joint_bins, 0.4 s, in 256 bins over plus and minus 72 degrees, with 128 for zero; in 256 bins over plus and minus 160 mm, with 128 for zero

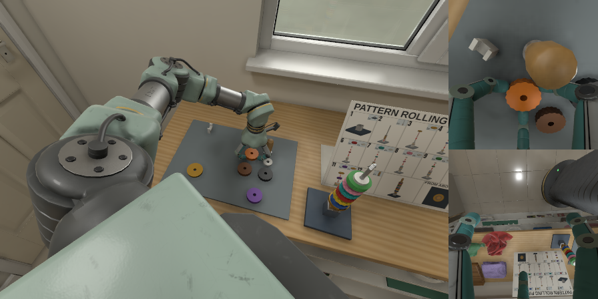R joints -13 128 21 106 -85 102 84, 385 -400 465, 0 0 -100, 0 100 0, 142, tips 0 -82 147, 71 41 147, -71 41 147. L joints 65 51 -95 85 -125 75 -60, 484 354 15, 0 -1 -100, 23 -97 1, 51, tips 0 34 139, 29 -16 138, -29 -16 138. Torso joints 446. Base. Head 48 52. Camera 75 55 694, 40 45 -79, 74 -67 0

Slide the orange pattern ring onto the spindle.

128 128 128 128 128 128 128 255 128 128 128 128 128 128 128 128 128 128 128 128 128 128 128 128 60 128 127 126 127 128 127 129 128 127 128 128 128 128 128 128
